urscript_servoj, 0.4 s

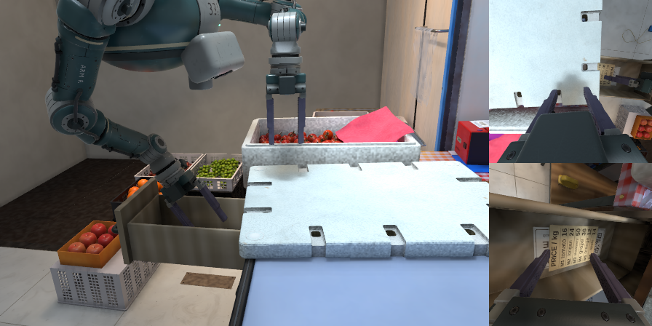R joints -38 -8 -49 74 102 49 -4, 80 19 775, 54 0 -84, 84 0 54, 80. L joints 76 24 -93 112 75 -81 10, 273 32 993, 0 -9 -100, -98 -20 1, 52. Torso joints 676. Camera 375 -784 1237, -22 91 -34, 97 22 -5
servoj([-0.6585, -0.1336, -0.8593, 1.2939, 1.7881, 0.8597, -0.0684]) # right
rq_move(1) # right
servoj([1.3347, 0.4140, -1.6310, 1.9535, 1.3091, -1.4214, 0.1822]) # left
rq_move(90) # left
set_torso([0.676])

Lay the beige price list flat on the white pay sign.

servoj([-0.8546, -0.0504, -0.9704, 1.6371, 1.6228, 0.9707, -0.1351]) # right
